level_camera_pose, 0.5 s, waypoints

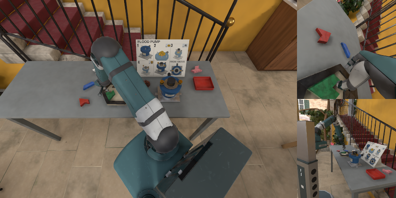R -337 776 590, 13 97 19, -84 1 54, 31, tips 15 15 125, 15 78 126, 6 43 74. Base. Head -41 57. Camera 853, 0 84 54, 100 0 0
R416694397513597519416501554031t500500500i500500500m500500500 B500500500 E500500

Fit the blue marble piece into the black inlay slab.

R375698418494600495438500578029t500502500i500499499m500500501 E501500
